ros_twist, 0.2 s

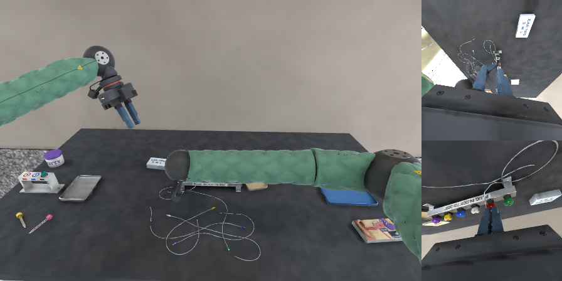R 760 200 66, 68 4 -73, -5 100 1, 4. L 760 397 260, -9 -41 -91, 97 -23 0, 22. Camera 153 23 589, 84 16 -51, 18 -98 0

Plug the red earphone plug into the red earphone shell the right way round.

right_twist: {linear: {x: 0.002, y: -0.001, z: -0.008}, angular: {x: 0.00, y: 0.00, z: 0.00}}
right_gripper: {position: 0.000}
left_twist: {linear: {x: 0.000, y: 0.001, z: 0.000}, angular: {x: 0.00, y: 0.00, z: 0.00}}
left_gripper: {position: 0.022}
